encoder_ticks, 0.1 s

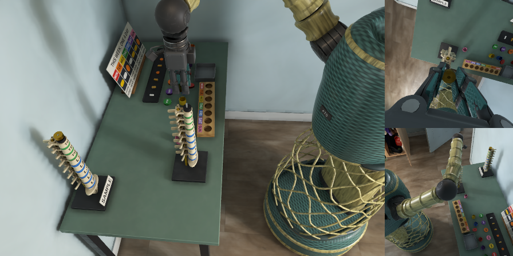R joints 144 31 52 101 -47 -81 74, 682 -114 459, 0 -1 -100, -39 -92 1, 26. Torso joints 568. Base. Camera 800 554 1063, -13 -63 -77, -96 28 -7
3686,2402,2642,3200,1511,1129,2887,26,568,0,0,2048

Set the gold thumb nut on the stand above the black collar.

3688,2395,2646,3200,1520,1131,2887,16,568,0,0,2048
